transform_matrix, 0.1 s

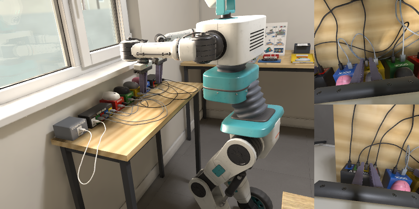R 581 -135 43, 13 3 -99, -20 98 0, 18. L 539 64 39, 12 3 -99, -20 98 0, 18. Base. Camera -407 1071 471, 60 -71 -36, -78 -62 -9
right matrix: -0.972 -0.201 0.126 0.581 -0.199 0.980 0.028 -0.135 -0.129 0.002 -0.992 0.043; gripper: 0.018
left matrix: -0.973 -0.198 0.116 0.539 -0.196 0.980 0.028 0.064 -0.119 0.004 -0.993 0.039; gripper: 0.018
base: 0.000 0.000 0.000

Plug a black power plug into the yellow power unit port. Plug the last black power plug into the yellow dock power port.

right matrix: -0.971 -0.200 0.127 0.570 -0.198 0.980 0.028 -0.138 -0.130 0.003 -0.992 0.073
left matrix: -0.973 -0.198 0.121 0.529 -0.196 0.980 0.026 0.063 -0.123 0.002 -0.992 0.070
